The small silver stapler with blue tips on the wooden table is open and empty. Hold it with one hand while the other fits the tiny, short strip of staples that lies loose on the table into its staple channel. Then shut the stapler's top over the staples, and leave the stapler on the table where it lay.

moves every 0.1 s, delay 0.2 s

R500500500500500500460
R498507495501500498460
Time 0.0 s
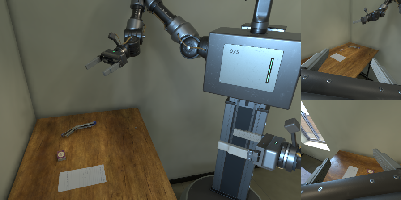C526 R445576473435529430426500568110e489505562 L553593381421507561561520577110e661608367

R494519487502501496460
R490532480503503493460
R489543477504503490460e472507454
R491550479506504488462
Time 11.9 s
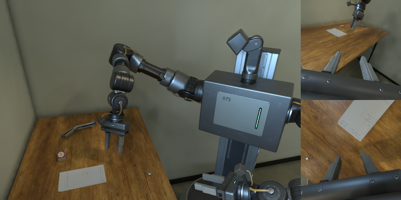C526 R456657453489595472407501538050e464579533 L538644396422532554559509580036e645653365

R451496528498503502500 L473501529496494487500
R452497528498504502500 L473502528496494486500
R452498529499504502500 L473504528495494486500e458465507
R451498530499504502500 L472506529495493486500e457460510
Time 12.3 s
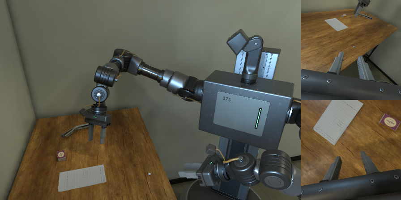C526 R435656465487594469409501542050e464587544 L526645408426550545553503585036e627642367

R452499530498504502500 L473508528495492486500e459457513
R453502531498504502500 L474511527494492485500e458457519
R453503531498504502500 L475515525494491485500e457455525
R454505532498504503500e499504501 L477519523494490484500e459455531
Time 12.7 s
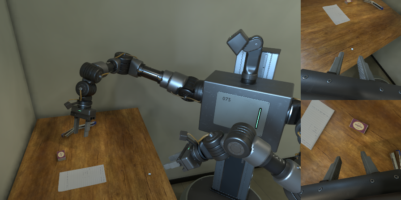C526 R414656479484593467412501547050e464592549 L514649421435569533544499590036e608624373

R456508534497504503500e498508502 L481524518493490484500e462458535
R460511534497505503500 L485526513493490486500e466465536
R470515530498504502500 L490523507495493491500
R482513522499502502500 L494517503498497496500
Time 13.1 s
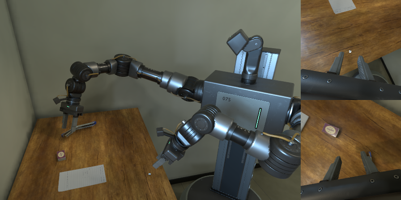C526 R396660493480591464415501552050e463596550 L505659429449585516530499596036e592607387

R492506510 L498510500
hold
R500499500
R500500500
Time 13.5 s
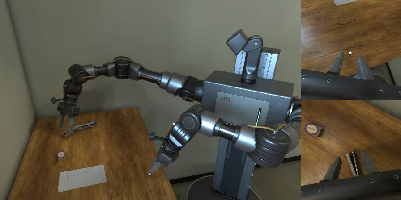C526 R391664499478590464415501553050e463598550 L503664430452587513527500596036e589607391

R500501500501501500460 L500500500500500500479
R499502500501500500460 L500502500
R498502500500500500465 L499503501
R497503500500500500500 L498504501
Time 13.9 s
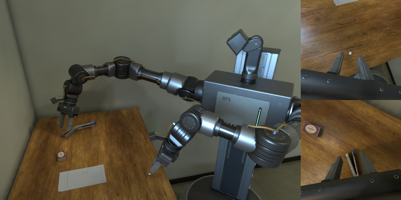C526 R391664499478591464416500554031e463598550 L503664430452587513527500596028e589608391

R497504499 L497504501
R497504499 L497505500
R497503500 L498505500
R498504500 L498504501
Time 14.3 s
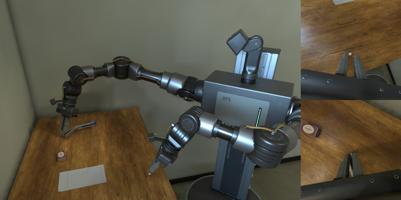C526 R389666499478591464416500554010e462598548 L502666430452587513527500596015e588609392

R498504499 L498504501
R498504499 L498504501
R499504498 L497504501
R499504498 L497504500
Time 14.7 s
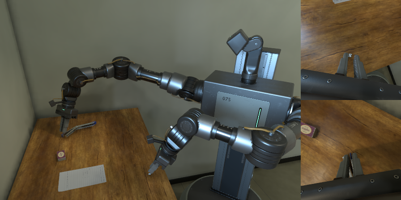C526 R388668499478591464416500554010e462598547 L501668431452587513527500596015e587610392

R499505498 L498504501
R499504498 L498504501
R499504498 L498504501
R500504498 L498504500
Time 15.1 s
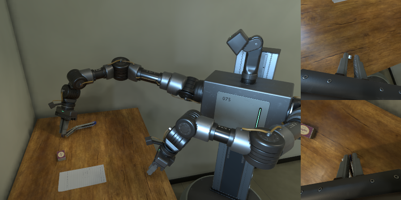C526 R388670498478591464416500554010e461598546 L500670431452587513527500596015e586611393

R500504498 L498505500
R499504498 L498505500
R499504498 L498504501
hold
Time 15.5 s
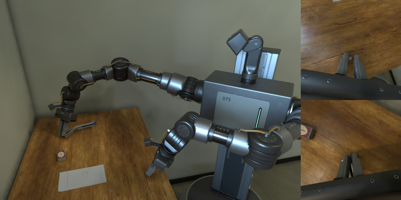C526 R387672497478591464416500554010e461599545 L499672431452587513527500596015e586612394

R500500499500499501500
R500500500500499501490 L500500500500500500492
R500500500500500500500
hold
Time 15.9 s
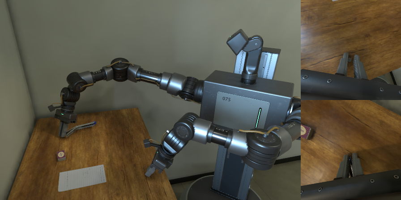C526 R387673497477591464415500553010e461599545 L498673431452587513527500596013e585613394

hold
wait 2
R505487497500500499500 L501495500
R510474491499500497500 L500490499
R521469481497501493500 L500486499500501501500
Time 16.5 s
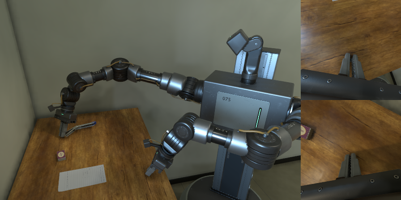C526 R387672497478591464415500553003e461598545 L498673431452587513527500596007e586612394

R531471472495502489500 L500483498
R536476466495502487500 L498480497501501502500
R539480464494501487500e500493495 L497477496501502503500
R540485463494501487500e500499499 L496477495501503504500
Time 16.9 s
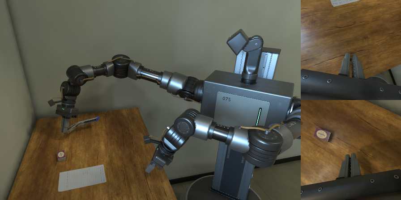C526 R397660487487591460417512555003e462592544 L498666431451586514528500596007e586608394

R540488463494502488500e499501499 L495476494501503504500
R541490462495502488500e499502498 L494477493502503505500
R541491462495501489500e499502498 L493478492502504506500
R541492462494501489500 L492478491502504506500
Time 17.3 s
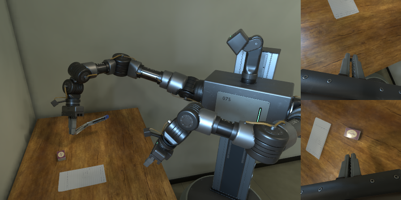C526 R414654472502588453423531555003e462592543 L496656429447583518532500595007e588604392

R541493462494501489500 L490479492502504506500
R540495462494502489500 L489481492503504506500
R541495461494502489500 L487481491503505507500
R541496462494501490500 L485483490503505507500
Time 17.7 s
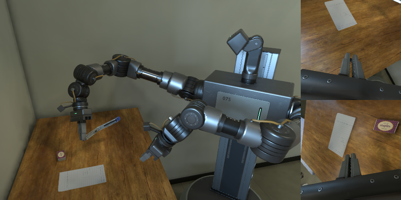C526 R431651455514583446430547554003e461593542 L492647425441577524538500593007e590601390

R541496462494501489500 L483484492503505508500
R541497462493502489500 L483488496504505508500
R540498462493502489500 L483493498504505507500
R540499462493502488500 L485497500503504506500
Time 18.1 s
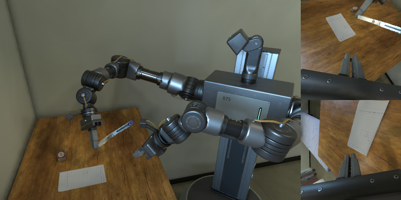C526 R448649439525575439440561551003e460594538 L485640421435569532545500590007e590601390

R538499463493501488500 L488500502502503505500
R532499470493501490500e498500487 L491501503502503504500
R524499478495501492500e499497489 L492501503502503504500
R513499489497501495500e500498494 L493502504502502503500
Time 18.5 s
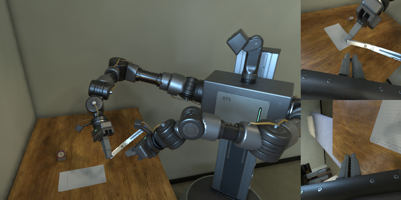C526 R465649422535564432452575546003e459594532 L479639422432562539550500587007e588604393

L494502504501501502500
L497502502
hold
hold
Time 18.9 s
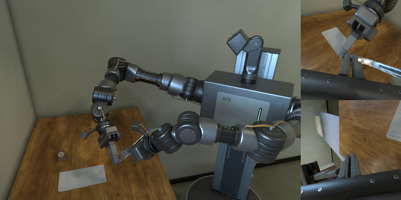C526 R469649418537560429457579544003e459594530 L476639423431559542552500585007e586606394

hold
hold
L500502502501499500500
L500504502
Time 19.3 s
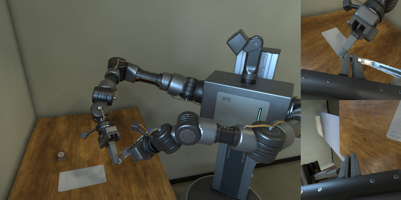C526 R469649418537560429457579544003e459594530 L476640423431559542552500585007e586606394

L499505502
L499503502
L499501502501500501500
L499500501501500502500
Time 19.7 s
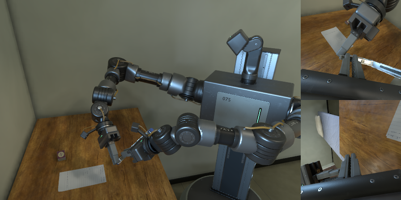C526 R469649418537560429457579544003e459594530 L475641424431559542551500586007e586607394

L500500500502500504500
L500500500503500506500
L500500500504500507500
L500500500505500507500
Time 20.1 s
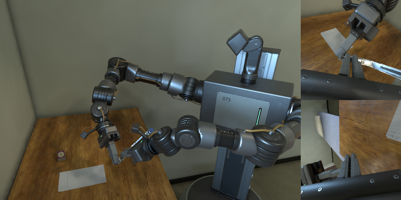C526 R469649418537560429457579544003e459594530 L475641424428554543551500586007e588611391

L500501500505500508500
L501501500505500508500
L501500500
hold
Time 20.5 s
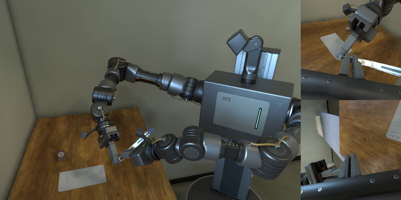C526 R469649418537560429457579544003e459594530 L475642424423543547551500586007e592620387

hold
hold
L500500499500500500506
hold
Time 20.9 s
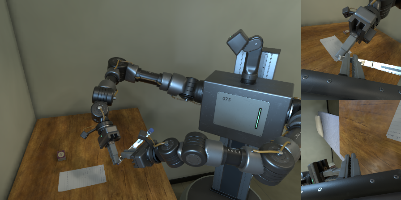C526 R469649419537560429457579544003e459594530 L475642424422540547551499586007e592621387

hold
hold
L502498500
L510489499
L519478499
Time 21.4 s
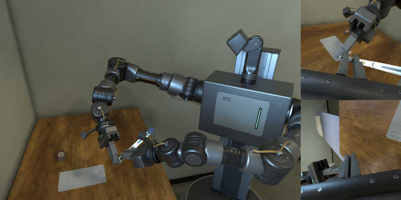C526 R469649418537560429457579544003e459594530 L475642424422540547551499586013e592621386

L529473509499500499500
L536472521498500497500
L538473527498500497500
L538475530498501497487
